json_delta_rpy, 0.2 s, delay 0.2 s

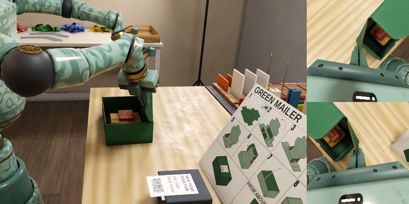R 543 -174 181, 30 40 -87, 86 -51 6, 2. L 540 164 181, 30 -40 -87, -85 -52 -6, 2. Base. Camera 390 -1024 542, 19 90 -39, 98 -19 4

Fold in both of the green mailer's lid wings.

{"right": {"position": {"x": -7.2, "y": 6.0, "z": 0.0}, "rotation": {"roll": 0.9, "pitch": -0.2, "yaw": -8.5}, "grip": 0.00}, "left": {"position": {"x": -7.4, "y": -6.2, "z": -1.0}, "rotation": {"roll": -0.8, "pitch": -0.7, "yaw": 8.6}, "grip": 0.00}}
